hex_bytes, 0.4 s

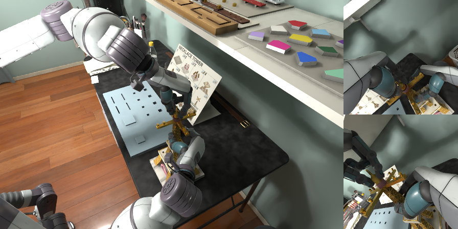R 11 560 475, -46 31 83, 88 1 48, 16, tips 23 38 153, 30 74 154, 7 75 154. L 6 455 481, 1 100 0, -96 1 -28, 0, tips 9 -48 153, 35 -69 155, 9 -56 87. Base. Camera 1540, -1 70 72, 100 2 0

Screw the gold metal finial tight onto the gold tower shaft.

800800800800800800FC07EF8008098008008007FD808813800800800800800800F408108AC80C7E375C817800800800800800800
